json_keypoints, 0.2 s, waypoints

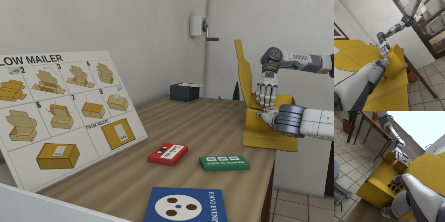R 577 -114 824, 1 14 -99, -7 99 14, 55, tips 15 14 124, 21 83 125, 4 84 125, -13 83 122, -27 79 109. L 528 162 782, 15 -52 -84, -23 81 -54, 29, tips 55 -104 74, 28 -143 98, 4 -153 102, -17 -143 100, -39 -118 91. Base. Camera 483 1091 1079, 40 -89 -24, -91 -41 0
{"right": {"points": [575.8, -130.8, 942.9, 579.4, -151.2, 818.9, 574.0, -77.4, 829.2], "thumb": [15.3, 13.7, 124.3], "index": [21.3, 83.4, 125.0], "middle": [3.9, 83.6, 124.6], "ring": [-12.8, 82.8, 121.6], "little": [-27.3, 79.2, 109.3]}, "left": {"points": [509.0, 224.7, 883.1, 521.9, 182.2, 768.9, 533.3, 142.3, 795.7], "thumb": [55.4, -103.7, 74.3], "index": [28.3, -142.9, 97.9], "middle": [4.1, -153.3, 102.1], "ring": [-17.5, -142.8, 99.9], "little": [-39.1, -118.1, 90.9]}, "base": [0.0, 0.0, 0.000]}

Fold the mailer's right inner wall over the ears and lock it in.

{"right": {"points": [576.5, -132.0, 928.3, 577.2, -148.7, 805.8, 572.8, -89.8, 812.1], "thumb": [15.0, 14.8, 124.2], "index": [20.8, 78.3, 125.2], "middle": [3.8, 80.0, 124.5], "ring": [-12.8, 82.6, 121.6], "little": [-27.3, 79.0, 109.4]}, "left": {"points": [509.5, 221.2, 874.0, 519.6, 181.7, 758.7, 530.8, 143.0, 782.4], "thumb": [55.4, -103.7, 74.4], "index": [28.3, -140.2, 100.5], "middle": [4.2, -152.6, 102.4], "ring": [-18.5, -139.0, 103.7], "little": [-40.2, -122.8, 85.2]}}
